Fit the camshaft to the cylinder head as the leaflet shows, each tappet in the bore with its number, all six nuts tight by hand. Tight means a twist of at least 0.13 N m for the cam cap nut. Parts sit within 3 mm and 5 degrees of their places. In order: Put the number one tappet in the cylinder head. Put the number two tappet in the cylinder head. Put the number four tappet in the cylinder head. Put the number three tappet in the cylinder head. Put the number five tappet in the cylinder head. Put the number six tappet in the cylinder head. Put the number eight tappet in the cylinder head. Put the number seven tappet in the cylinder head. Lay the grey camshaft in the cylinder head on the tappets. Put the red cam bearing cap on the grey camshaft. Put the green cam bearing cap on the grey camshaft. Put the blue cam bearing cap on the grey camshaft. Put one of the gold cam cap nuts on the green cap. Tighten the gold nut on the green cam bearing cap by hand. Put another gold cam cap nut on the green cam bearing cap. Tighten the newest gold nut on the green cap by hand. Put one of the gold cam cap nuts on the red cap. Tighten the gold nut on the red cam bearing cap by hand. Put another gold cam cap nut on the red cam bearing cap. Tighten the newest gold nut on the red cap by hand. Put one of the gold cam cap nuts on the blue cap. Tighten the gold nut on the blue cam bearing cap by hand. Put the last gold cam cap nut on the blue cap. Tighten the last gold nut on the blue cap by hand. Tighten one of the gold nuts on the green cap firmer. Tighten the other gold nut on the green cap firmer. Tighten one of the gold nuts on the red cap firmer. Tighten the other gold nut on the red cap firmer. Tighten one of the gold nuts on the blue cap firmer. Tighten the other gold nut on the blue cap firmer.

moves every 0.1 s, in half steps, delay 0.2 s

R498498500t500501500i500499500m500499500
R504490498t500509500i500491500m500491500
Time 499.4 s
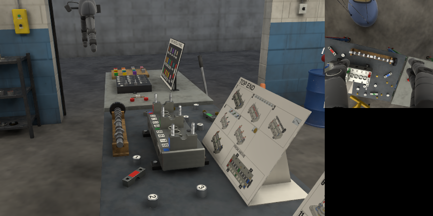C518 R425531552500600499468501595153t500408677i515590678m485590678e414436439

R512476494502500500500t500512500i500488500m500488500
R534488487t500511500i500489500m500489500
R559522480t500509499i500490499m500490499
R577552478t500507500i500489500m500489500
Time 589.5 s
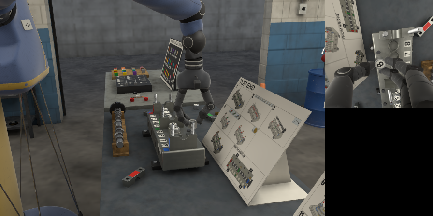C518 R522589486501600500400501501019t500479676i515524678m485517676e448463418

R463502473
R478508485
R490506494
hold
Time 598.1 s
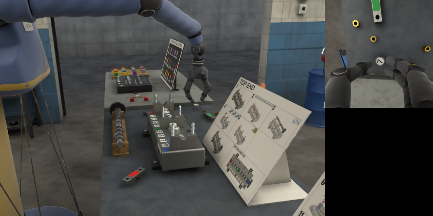C518 R542613630500600500401500483035t500471676i515528678m485527678e481488547

R496524502
R496512500
hold
hold
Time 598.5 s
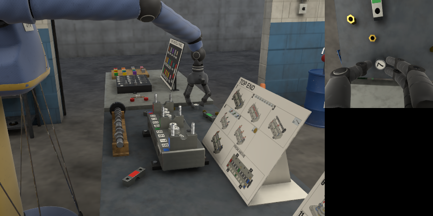C518 R542620630500600500401499483035t500471676i515528678m485527678e480493548

Ri500497499m500499500
Rt500509500i500494499m500495500
Ri500494500
Rt500504500m500495500
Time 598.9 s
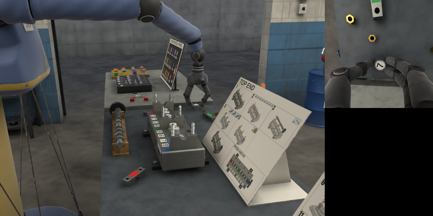C518 R542620630500600500401500483034t500471676i515527678m485527678e480493548

Rt500503500i500496500m500495500
Rt500501500i500499500m500499500
Rt500505499i500497499m500498499
Rt500508497i500495498m500496498
Rt500509497i500494498m500494498
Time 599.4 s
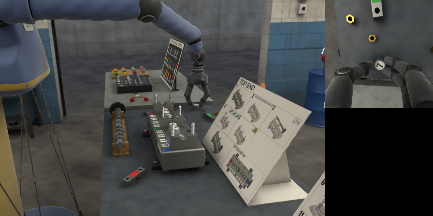C518 R542620630500600500401500483022t500477677i515522678m485522678e480493548

R498482500t500510497i500492498m500493498
R498462496
R499440476m500493498e507460476
R501430450500498500500i500491497
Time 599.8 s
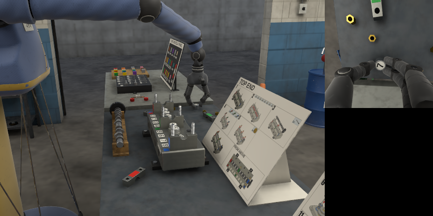C518 R542619630500600500401500483020t500479676i515522678m485521678e481492548

R506438420m500492498
R505460400
R507474392
R507480392
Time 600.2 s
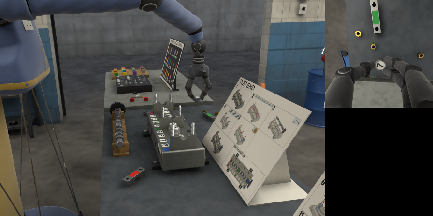C518 R543607620501600500402501482020t500480676i515522678m485521678e483482535

R509480392e503480408
R507478392e499478410
R505478390e497484414
R507480390e493486412
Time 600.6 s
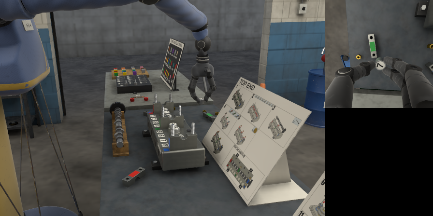C518 R545602597500600500402500483020t500480676i515522678m485521678e485476513

R507480390e489484412
R503480390e488486418
R499478390e484484416
R497478392
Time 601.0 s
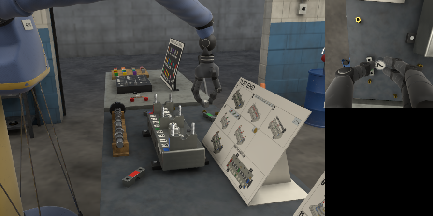C518 R547599573500600500402500482020t500480676i515522678m485521678e484471493

R491478392
R485480392
R479478393
R473480393e465486413
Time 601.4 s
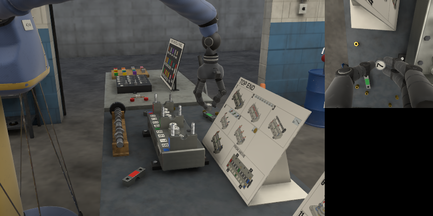C518 R547595550500600500402500482020t500480676i515522678m485521678e479467473

R467478395e461486413
R459476399500500500500e457488413
R447480404e453490413
R439480408
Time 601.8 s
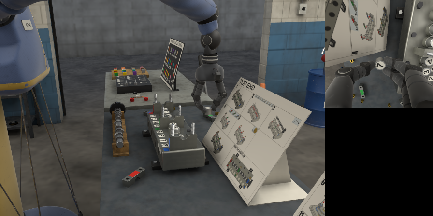C518 R542591527500600500402500483020t500480676i515522678m485521678e471463453

R431482414
R426482418
R426488424
R432494430e442502428
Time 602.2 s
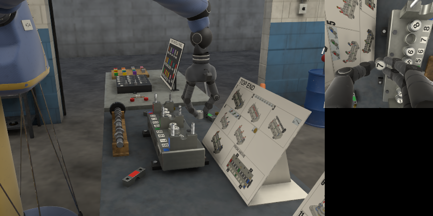C518 R530587506501600500402501483020t500480676i515522678m485521678e459461432

R440504440e452506443
R448512449e461510455
R465518465e473518467
R479522481e490518484
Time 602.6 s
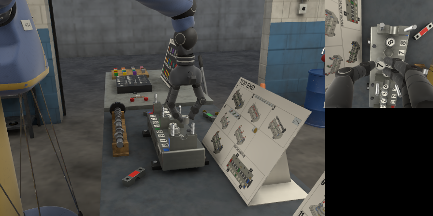C518 R516587491501600501402501483020t500480676i515522678m485521678e446461416

R490516492
hold
hold
hold
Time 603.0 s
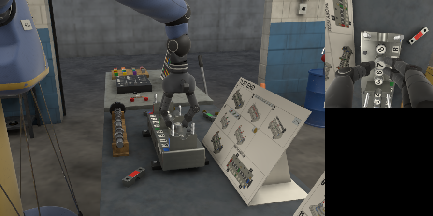C518 R511591485500600500402500483020t500480676i515522678m485521678e442463411

hold
R498500502
R498504504
R498506504
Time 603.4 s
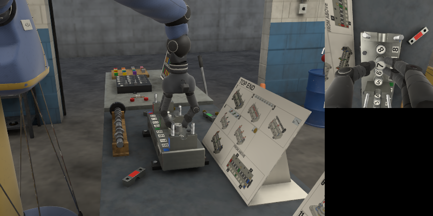C518 R511591485500600500402500483020t500480676i515522678m485521678e442463411

R498506502
R498506502
R498508502
R498508502
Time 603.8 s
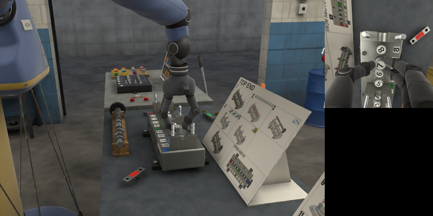C518 R511593485500600500402500483020t500480676i515522678m485521678e443464412

R496506502
R496506502
R498506502
R498506502
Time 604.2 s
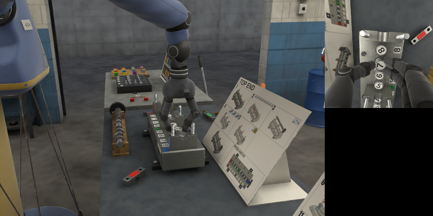C518 R511596486500600500402500483020t500480676i515522678m485521678e443465412

R498506502
R498506502
R498506502
R498504502
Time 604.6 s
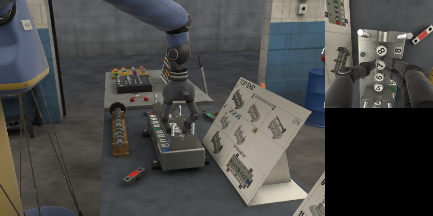C518 R511598486500600500402500483020t500480676i515522678m485521678e444466412

hold
hold
R498496502500500500500
hold
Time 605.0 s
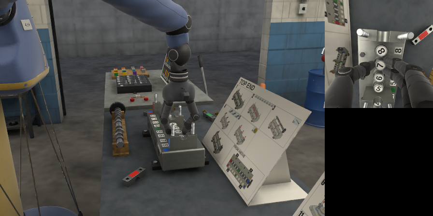C518 R511598486500600500402500483020t500479676i515522678m485521678e444467412

hold
hold
hold
R498498502t500505498i500496499m500496499
Rt500501500i500499500m500499500
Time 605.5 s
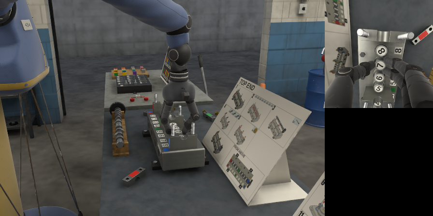C518 R511598486499600500402499483020t500479676i515522678m485521678e444467412

Rt500498500i500502500m500502500
Rt500497500i500503500m500503500
Ri500503500m500503500
hold
Rm500501500
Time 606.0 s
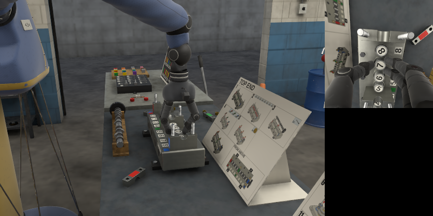C518 R511598486499600500402499482023t500477677i515523678m485522678e444467412

Ri500502500
R496486502t500491500i500509500m500507500
R496468502500500498500t500488500i500510500m500510500
R486448506i500508500
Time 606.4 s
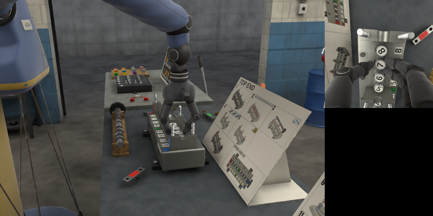C518 R511598486499600500402499483026t500476677i515525678m485524678e444467412

R468430513
R445434524e475474483
R421458532e478480485
R409486543
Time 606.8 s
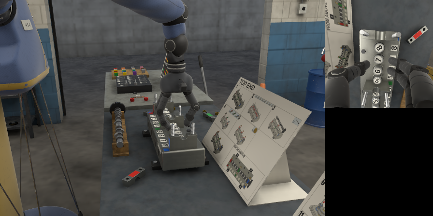C518 R508589487501600500402501482047t500464677i515534678m485533678e441463410

R410504553
R414516563
R420518570
R426518578e535504531
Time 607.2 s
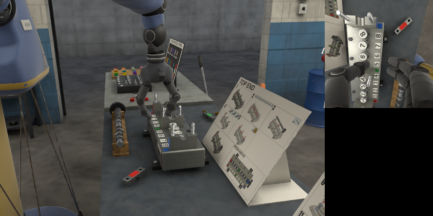C518 R491584495501600500402501483048t500464677i515534678m485534678e438461408

R430518582e543500543
R434516586e550500553
R439516588
R441516588
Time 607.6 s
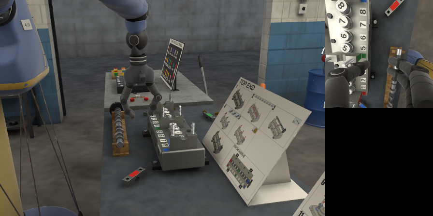C518 R475589510501600499402501483048t500464677i515534678m485534678e446461415

R443516588502502500500
R443516590e556510578
R445516592e559508592
R447516594e557514594
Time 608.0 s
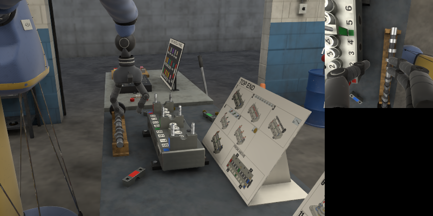C518 R463593528501600500401501483048t500464677i515534678m485534678e458463431

R447518592e553520594
R452518581e543520587
R460518567e534522573
R469518549e524524553
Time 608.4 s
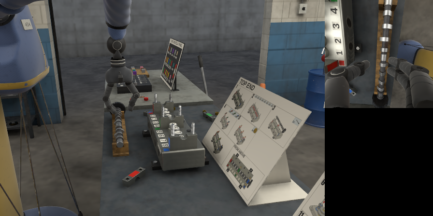C518 R452597548501600500401501484048t500464677i515534678m485534678e471464453

R481518533e515522532
R488516516
hold
hold
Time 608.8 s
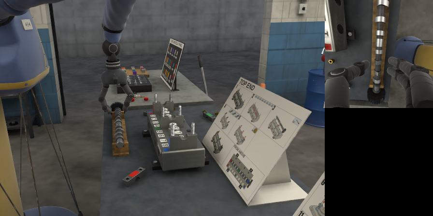C518 R445601559501600500401501484048t500464677i515534678m485534678e478468468

hold
hold
R500516508500500502500
R504536510
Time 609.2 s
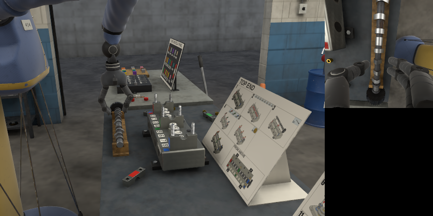C518 R445602559501600500401501483048t500464677i515534678m485534678e478469468

R504550508
R504550506
R500542504
R498530502e502522504
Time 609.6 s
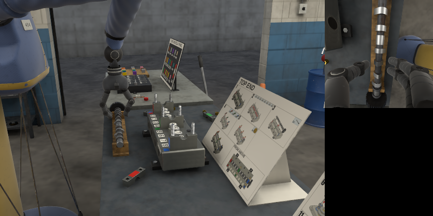C518 R446609560500600500401500483048t500464677i515534678m485534678e479475470

R496516502e500512502
hold
hold
Rt500504500i500496500m500496500
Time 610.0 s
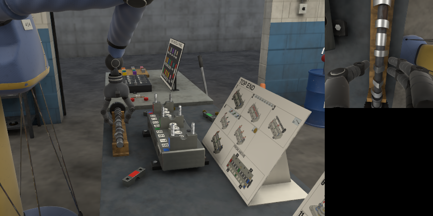C518 R446616561500600500401500483048t500464677i515534678m485534678e480480471

Rt500505500m500495500
Rt500505500i500495500m500495500
Rt500505500i500496500m500495500
Rt500505500i500496500m500495500
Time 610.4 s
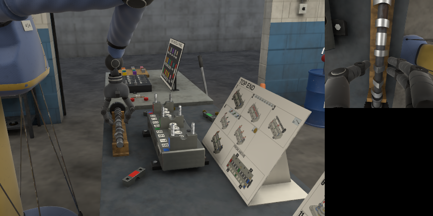C518 R446616561500600500401500483043t500467677i515532678m485532678e480480471

Rt500505500i500496500m500495500
Rt500505500i500496500m500495500
Rt500505500i500496500m500495500
Rt500505500i500496500m500495500
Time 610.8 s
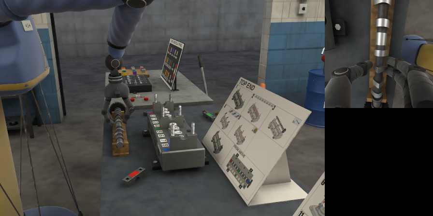C518 R446616561500600500401500483032t500473677i515527678m485526678e480480471

Rt500505500i500496500m500495500
Rt500499500i500496500m500495500
Rt500499500i500496500m500495500
Ri500496501m500500499
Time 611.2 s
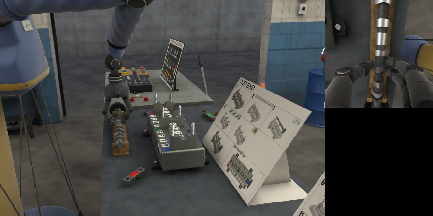C518 R446616561500600500401500483022t500477677i515523678m485520678e480480471

Ri500496500m500501499
Ri500495500
Rt500512496i500492497m500490497
Rt500521491i500486494m500482494
Rt500520492m500484495
R498492502t500521491i500484493m500483494
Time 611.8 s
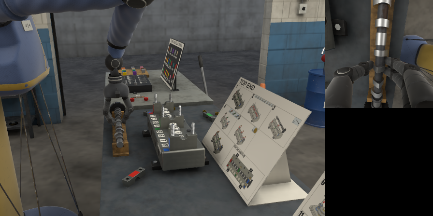C518 R446616561500600500401500483020t500477677i515518679m485519678e480480471

R498474500t500523489i500483492m500481492
R498450502t500525488i500481491m500479491
R498420502t500528486i500479490m500477490
R496390502t500529485i500478490m500476489e484414484
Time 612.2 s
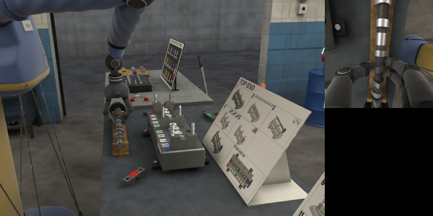C518 R446616561500600500401500483016t500479676i515517678m485517678e480480471

R498382500
R500386500498504500500
R504396494498510500500
R512400492498516500500e469424463
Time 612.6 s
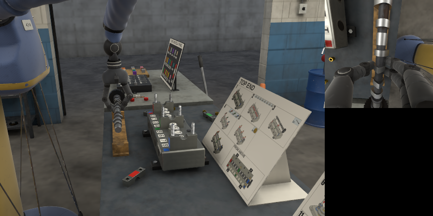C518 R446598561500600501401501484015t500480676i515517678m485517678e477465468

R514414488500520502500e469448461
R514432486500524502500e473468461
R512452488500520500500e477478469
R508466492500514500500e481484481
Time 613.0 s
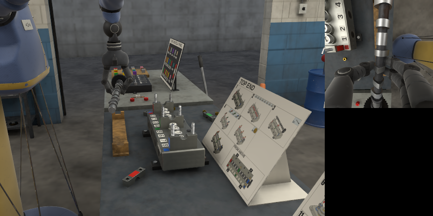C518 R448579558500600500400500494015t500480676i515517678m485517678e472452462

R502476498e490492488
Re494494492
Re494496494
Re496498496
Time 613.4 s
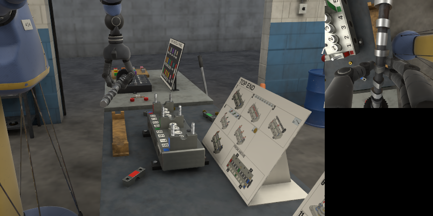C518 R450574556500600500400500505015t500480676i515517678m485517678e469449458

Re496498494
Re498498496
R498488502500502500500e496500494
R502486498500508500500e492500488
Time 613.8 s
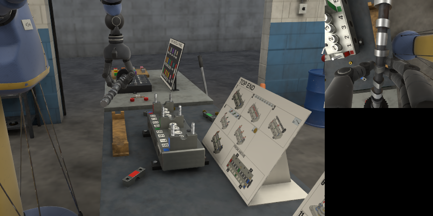C518 R450574556500600500400500505015t500480676i515517678m485517678e469448458

R506482492500514500500e487498482
R510478486500518500500e483496474
R514476484500522500500e483496472
R517480479500530500500e481498467
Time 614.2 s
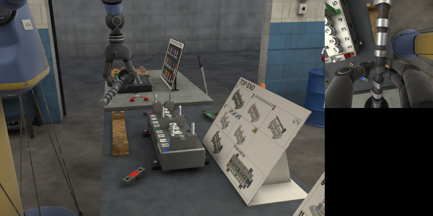C518 R451574555500600500400500510015t500480676i515517678m485517678e469449456

R521482477500536500500e479496463
R523484473500540500500e479502461
R525482473500540500500e479504461
R525482473500540500500e479504463
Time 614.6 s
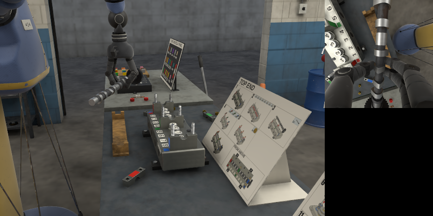C518 R455572551500600500405500530015t500480676i515517678m485517678e466448450

R523482473500538500500e479504465
R523482473500538500500e477500465
R523482475500540500500e477496467
R523480475500540500500e473474477
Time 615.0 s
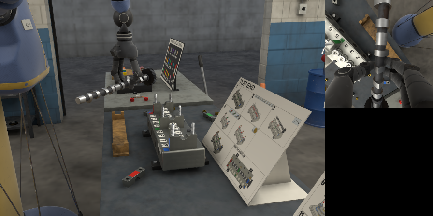C518 R461571545500600500418500557015t500480676i515517678m485517678e462449443

R523480475498538500500e475466481
R523480473498538500500e477482477
R525482473500538500500e477496469
R525482473500538498500e479502467
